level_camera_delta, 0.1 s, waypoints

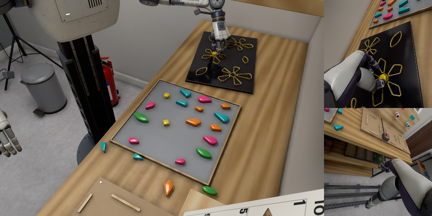R -508 639 476, 0 100 0, 60 0 -80, 96, tips 15 -12 123, 21 106 124, 4 106 125, -13 107 122, -28 104 102. L 255 676 1026, -1 100 0, -22 0 98, 20, tips 15 -24 124, 15 -74 126, 7 -43 72, -10 -41 65, -22 -40 58. Base. Camera 724, -1 73 69, 100 2 0

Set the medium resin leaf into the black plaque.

R500500500 L501488486499498500501t500502500i500501500m500500501r500500500l500500500 B500500500
